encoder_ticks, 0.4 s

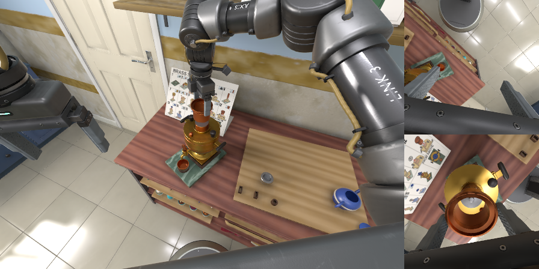R joints 114 0 -121 71 -68 33 53, 602 -72 1143, 0 0 -100, -96 -29 0, 84. L joints 142 36 -95 138 -72 47 -162, 325 208 1301, 0 0 -100, 0 100 0, 110. Torso joints 848. Camera 127 -10 1539, 64 -9 -77, -13 -99 0
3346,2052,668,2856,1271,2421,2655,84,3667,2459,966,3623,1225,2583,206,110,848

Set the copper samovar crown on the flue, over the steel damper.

3337,2053,669,2859,1274,2412,2659,73,3667,2459,966,3623,1225,2583,206,110,848
